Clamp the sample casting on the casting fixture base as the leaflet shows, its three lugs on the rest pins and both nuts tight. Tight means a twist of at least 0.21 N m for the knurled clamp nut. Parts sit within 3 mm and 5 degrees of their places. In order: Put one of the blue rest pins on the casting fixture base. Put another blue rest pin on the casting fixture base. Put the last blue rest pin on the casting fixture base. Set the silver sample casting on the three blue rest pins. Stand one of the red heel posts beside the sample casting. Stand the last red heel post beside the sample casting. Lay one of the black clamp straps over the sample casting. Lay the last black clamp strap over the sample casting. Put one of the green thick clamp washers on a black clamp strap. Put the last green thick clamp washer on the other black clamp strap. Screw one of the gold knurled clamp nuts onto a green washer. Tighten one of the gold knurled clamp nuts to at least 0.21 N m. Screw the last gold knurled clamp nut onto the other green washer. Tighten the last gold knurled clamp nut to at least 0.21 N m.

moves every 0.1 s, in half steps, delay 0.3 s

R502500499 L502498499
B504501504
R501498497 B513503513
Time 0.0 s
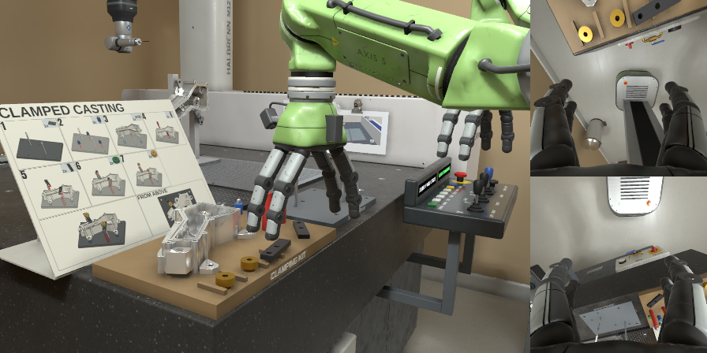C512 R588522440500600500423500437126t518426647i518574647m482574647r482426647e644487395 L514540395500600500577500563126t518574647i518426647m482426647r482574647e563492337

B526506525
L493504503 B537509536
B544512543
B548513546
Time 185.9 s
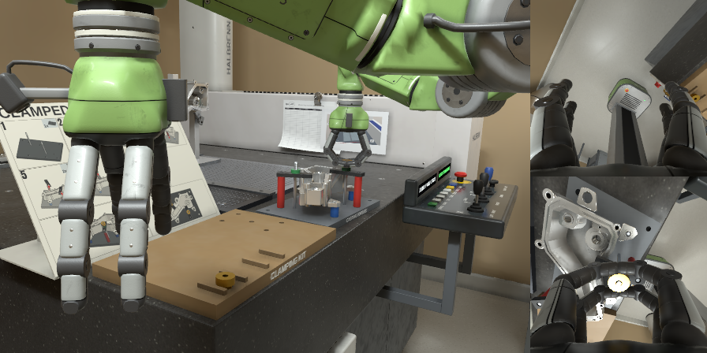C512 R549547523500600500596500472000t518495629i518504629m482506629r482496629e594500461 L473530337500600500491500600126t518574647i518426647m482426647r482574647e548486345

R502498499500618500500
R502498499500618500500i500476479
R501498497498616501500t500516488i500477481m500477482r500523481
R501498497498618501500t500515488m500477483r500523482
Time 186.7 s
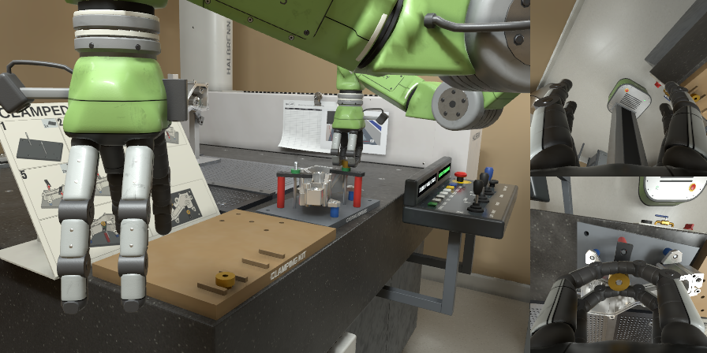C512 R549547523500600500441500419000t518496630i518503631m482505630r482496630e593506462 L473530337500600500491500600126t518574647i518426647m482426647r482574647e548486345

R500500500498616501500
R502500499498616501500
R502500499500618500500m500481487
R500500500500618500500t500518485i500475477m500474479r500525478
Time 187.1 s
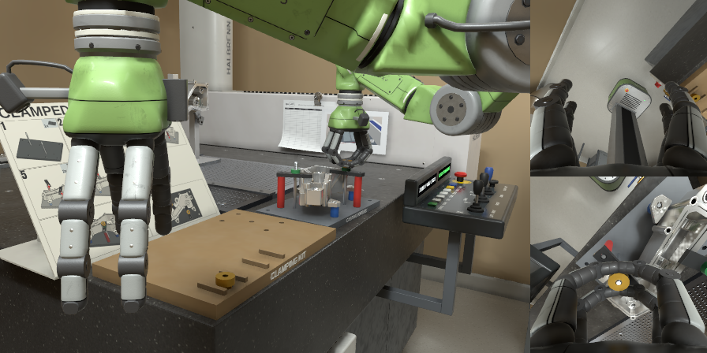C512 R549547523500600500401500485000t518495631i518503631m482505630r482497630e592508463 L473530336500600500491500600126t518574647i518426647m482426647r482574647e548486345

R500500500500618500500t500514490i500481485m500480486r500519485
R502500499500620500500
R502498499500618500500t500512491i500484487m500482487r500516487
R502500499500610500500t500519485i500475477m500473478r500524477
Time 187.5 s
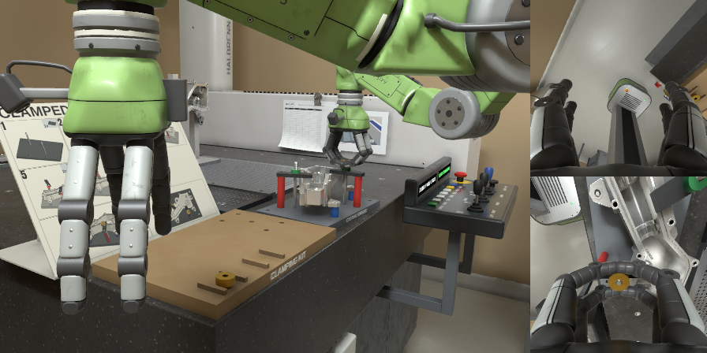C512 R549547523500600500426500567000t518495631i518503631m482507630r482498631e592509463 L473530336500600500491500600126t518574647i518426647m482426647r482574647e548486345

R501500497500570500500t500512492i500485488m500482488r500514488
R502498499500526500500t500511492i500486489m500483489r500513489
Rt500511493i500488490m500484490r500511490
Rt500513491i500485487m500481487r500514487
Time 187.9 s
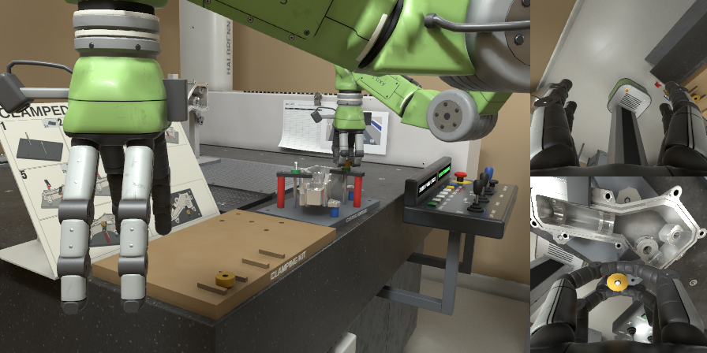C512 R549547523500600500504500600000t518495631i518502631m482507631r482498631e592511464 L473530337500600500491500600126t518574647i518426647m482426647r482574647e548486345

R502498499500500500500i500484486m500480486r500515486
R502498499500496500500t500508493i500491490m500486490r500509490
R502498499501486502500t500498498i500504497m500499497r500496497
R502498499501448506500t500491499i500513499m500508499r500487499
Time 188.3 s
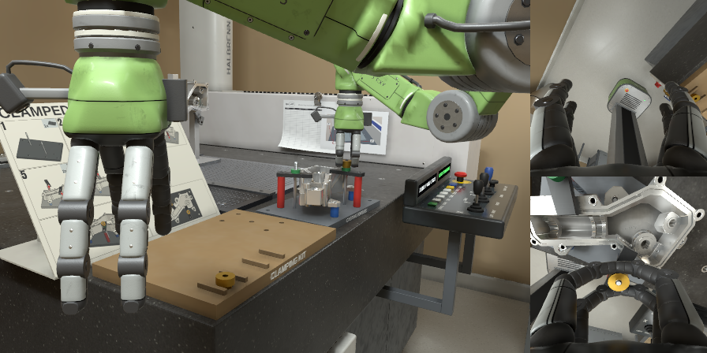C512 R549547523500600500514500599000t518494631i518502631m482507631r482499631e592511464 L473530336500600500491500600126t518574647i518426647m482426647r482574647e548486345

R502498499498408510500t500491501i500514501m500509501r500487501
R502494499497390512500t500492502i500512502m500509502r500488502
R501496497494388511500t500496501i500507501m500505501r500492501
R501498497493386509500t500499500i500502500m500502500r500497500
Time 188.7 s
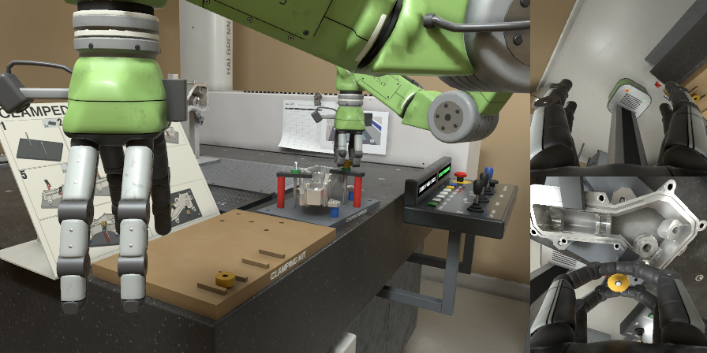C512 R549547523498600500494500600000t519492629i518504629m482507629r482496629e592511464 L473530337500600500491500600126t518574647i518426647m482426647r482574647e548486345

R502500499490386507500
R501500502489386505500r500501500
R502498499488394503500t500504500i500497500m500497500r500503500
R501496497492434501500t500506500i500495500m500495500r500505500
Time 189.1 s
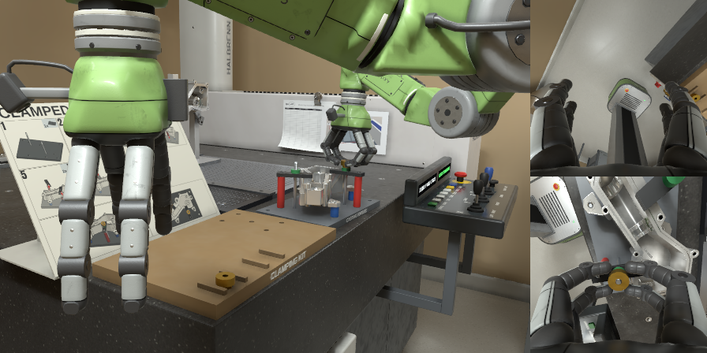C512 R549547522493599491421500561016t519484631i518516631m482516631r482483631e592508466 L473530336500600500491500600126t518574647i518426647m482426647r482574647e548486345

R503498497498478501500t500505500r500505500
Rt500498500i500495500m500495500r500505500
R502498499t500497500i500495500m500495500r500505500
Ri500495500m500501500r500502500
